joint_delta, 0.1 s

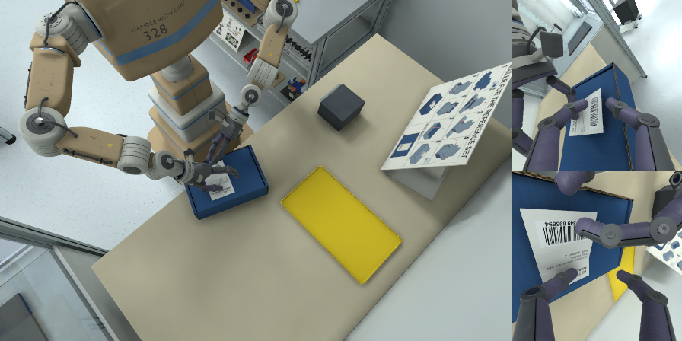R joints 94 42 -109 89 -32 7 74, 540 -185 917, 39 53 -75, 26 72 64, 59, tips 0 -37 146, 0 38 147. L joints 71 1 -88 67 -26 5 107, 448 -172 917, 12 -86 -49, -72 27 -64, 26, tips 0 22 146, 0 -21 147. Torso joints 489. Base. Camera 855 -338 1860, -28 24 -93, 68 74 -1

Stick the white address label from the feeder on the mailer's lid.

R490500498497507499495517t500484500i500500500 L495508497516511492487501t500500500i500500500 B500500500
